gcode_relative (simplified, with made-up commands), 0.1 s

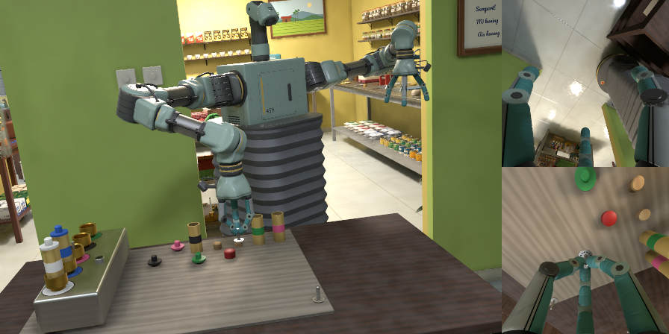R 404 -419 118, 0 0 -100, -1 100 0, 3, tips 0 -9 146, 9 5 146, -8 4 146. L 304 439 338, 0 0 -100, 53 -85 0, 142, tips 0 82 147, 71 -41 147, -71 -41 147. Base. Camera 1388 -1050 561, -80 56 -23, 59 80 -10

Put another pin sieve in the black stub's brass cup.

T1 G91 G1 X-14.5 Y-18.6 Z5.8 A0.0 B-0.4 C-2.2 S0.0
T2 G91 G1 X0.2 Y-0.3 Z0.1
